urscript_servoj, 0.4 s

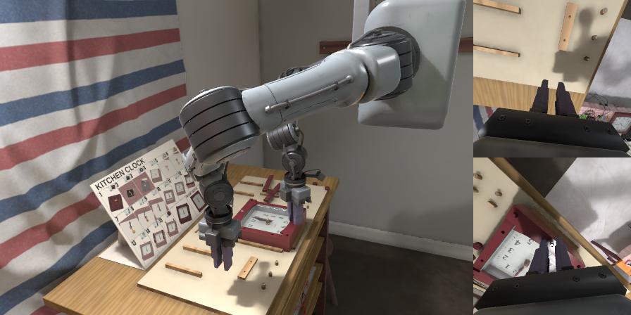R joints 69 6 -113 104 -70 -26 134, 271 2 79, -1 0 -100, -80 60 0, 17. L joints 81 59 -117 111 -59 -16 -132, 367 320 115, 0 0 -100, -100 1 0, 18. Torso joints 729. Base. Camera -9 960 697, 41 -83 -37, -90 -42 -6
servoj([1.2038, 0.1100, -1.9717, 1.8076, -1.2268, -0.4506, 2.3355]) # right
rq_move(210) # right
servoj([1.4168, 1.0355, -2.0386, 1.9460, -1.0326, -0.2820, -2.3013]) # left
rq_move(206) # left
set_torso([0.729])
set_base([0.000, 0.000, 0.0000])

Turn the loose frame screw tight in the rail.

servoj([1.3298, 0.0443, -2.1175, 1.8300, -1.0838, -0.3666, 1.4524]) # right
servoj([1.4158, 1.0350, -2.0389, 1.9449, -1.0312, -0.2823, -2.3019]) # left
